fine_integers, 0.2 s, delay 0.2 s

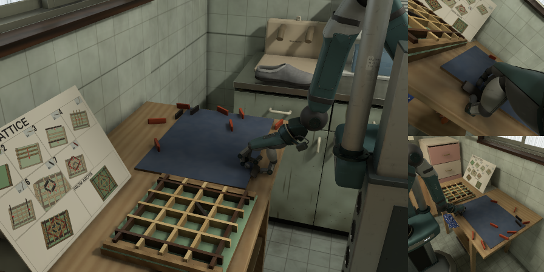R 0 422 5, -13 18 -97, 6 98 18, 16, tips 17 25 106, 17 69 108, 6 44 74. Base. Camera -1070 316 662, 87 21 -45, 24 -97 1
36,42246,476,-792,-29896,-2743,1649,1673,2481,10644,1695,6900,10788,608,4362,7391,0,0,0

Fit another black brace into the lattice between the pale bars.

131,43172,358,-749,-29866,-2944,1667,1666,2477,10643,1687,6875,10707,608,4368,7408,25,0,-2
